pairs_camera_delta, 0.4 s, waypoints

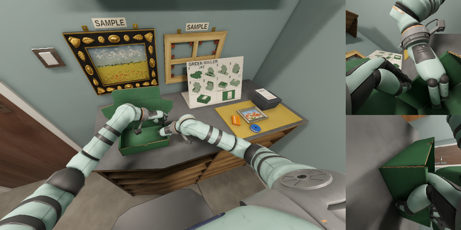R -46 101 652, -11 18 98, -98 15 -14, 5, tips 10 29 103, 17 45 103, 4 47 103. L -49 39 617, 32 49 81, -86 51 3, 0, tips 13 -33 104, 18 -41 105, 3 -44 105. Base. Head -18 44. Camera 566, 2 -68 -74

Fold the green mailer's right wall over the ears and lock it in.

R: position x=-1 y=+5 z=+11 rotation rx=+1.5 ry=+3.9 rz=-0.6 grip=-4 thumb thumb_x=+7 thumb_y=+29 thumb_z=-15 index index_x=-1 index_y=-15 index_z=-8 middle middle_x=+0 middle_y=-5 middle_z=-3 | L: position x=-21 y=-6 z=-35 rotation rx=-0.9 ry=-0.5 rz=+0.3 grip=+35 thumb thumb_x=+0 thumb_y=+26 thumb_z=+1 index index_x=+2 index_y=-29 index_z=+2 middle middle_x=+0 middle_y=-26 middle_z=+1 | base forward=+0 left=+1 turn_left=+0.0 | head pan=+0.3 tilt=+0.0
